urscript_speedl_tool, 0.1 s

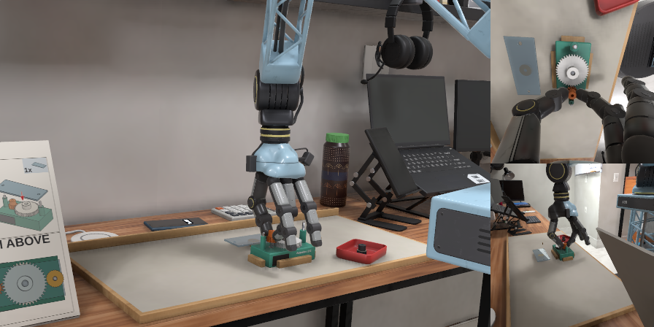R 71 337 1253, 3 100 -4, 58 -5 -81, 10, tips 0 -18 175, 30 97 176, 0 16 177, -30 95 177. Base. Camera 422, 1 16 99, 100 -5 0

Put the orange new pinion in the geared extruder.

speedl(in_tool([0.003, -0.003, 0.008, 0.00, 0.00, 0.00]), a=5)
rq_move(255)
set_thumb([0.000, 0.000, 0.000])
set_index([0.000, 0.000, 0.000])
set_middle([0.000, 0.000, 0.000])
set_ring([0.000, 0.000, 0.000])
set_base([0.000, 0.000, 0.00])
